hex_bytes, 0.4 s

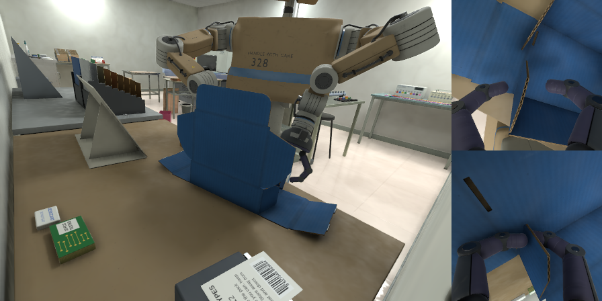R -30 345 612, 3 87 -50, 54 -43 -72, 0, tips 0 -7 122, 0 6 133. L 180 301 561, -33 87 -38, -94 -26 23, 48, tips 0 33 130, 0 -32 130. Base. Camera 352, 3 38 93, 100 -8 0

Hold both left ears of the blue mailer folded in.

7FC7FC801800800800FFF8008008008008008007A28128C98308FEA639E9800800800800800800800800800
